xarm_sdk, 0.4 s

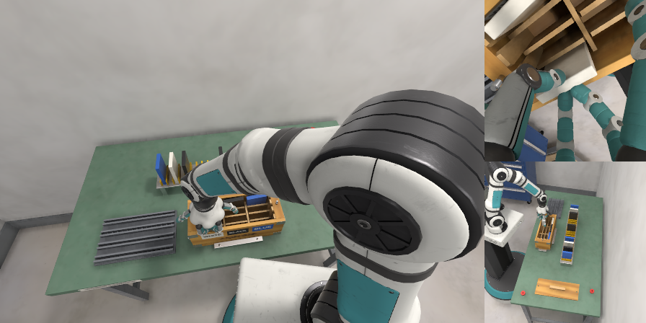R 277 332 143, 0 2 -100, -95 -31 -1, 11, tips 0 -13 146, 88 -29 145, 8 12 146, -8 11 146, -99 -33 140. Base. Camera 15 197 826, 61 7 -79, 12 -99 0
arm.set_servo_cartesian([277.2, 331.9, 143.2, -179.6, 1.0, -71.7])
arm.set_gripper_position(60)
arm.move_thumb(0.0, -13.2, 146.3)
arm.move_index(88.4, -29.3, 144.8)
arm.move_middle(7.8, 11.6, 145.7)
arm.move_ring(-8.0, 11.1, 146.4)
arm.move_little(-99.3, -32.5, 140.4)
base.move(0.0, 0.0, 0.0)

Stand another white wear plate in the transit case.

arm.set_servo_cartesian([277.3, 332.0, 143.8, -179.6, 1.0, -71.7])
arm.set_gripper_position(71)
arm.move_thumb(0.0, -14.3, 146.3)
arm.move_index(88.5, -29.4, 144.7)
arm.move_middle(7.9, 12.6, 145.7)
arm.move_ring(-7.9, 12.1, 146.4)
arm.move_little(-99.3, -32.4, 140.8)
base.move(-0.1, 0.2, 0.0)
